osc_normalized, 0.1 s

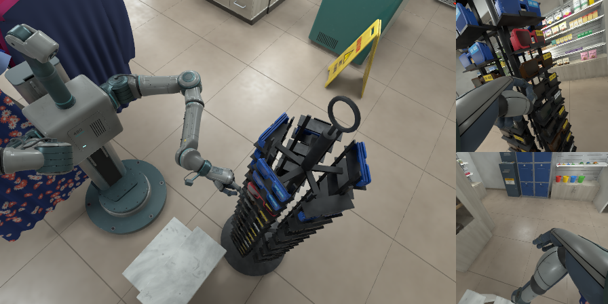R 271 -488 1115, 59 19 -79, -1 -97 -25, 93, tips 15 -10 122, 21 103 119, 4 105 123, -13 105 119, -28 101 98. L 692 193 864, 54 -9 -84, -70 -59 -39, 0, tips 32 -78 95, 30 -108 117, 6 -29 74, -8 -26 69, -19 -29 64. Camera 878 -146 1857, -28 42 -87, 76 65 7

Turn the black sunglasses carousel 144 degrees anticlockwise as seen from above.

[0.000, 0.000, 0.000, 0.000, 0.000, 0.000, -1.00, 0.000, 0.000, 0.000, 0.000, 0.000, 0.000, 0.000, 0.000, 0.000, 0.000, 0.000, 0.000, 0.000, 0.000, 0.000, -0.025, -0.040, -0.001, 0.000, 0.000, 0.000, 1.00, 0.000, 0.000, 0.000, 0.000, 0.000, 0.000, 0.000, 0.000, 0.000, 0.000, 0.000, 0.000, 0.000, 0.000, 0.000]
